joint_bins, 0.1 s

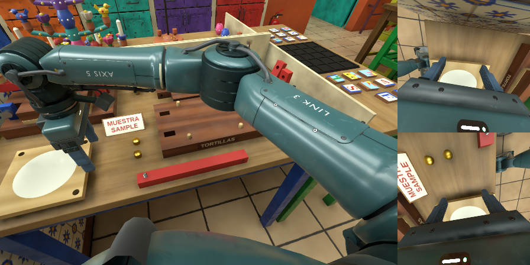R joints 91 -13 -86 63 -90 95 165, 437 142 75, -2 -2 -100, -100 -2 2, 80. L joints 119 65 -121 103 -82 83 -62, 448 361 82, 4 4 -100, 99 -11 3, 80. Torso joints 243. Base. Head -16 46. Camera 107 -22 412, 67 -20 -71, -28 -96 0

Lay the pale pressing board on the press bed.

127 126 127 124 127 127 126 186 129 128 124 127 129 126 131 185 127 128 128 128 128 128
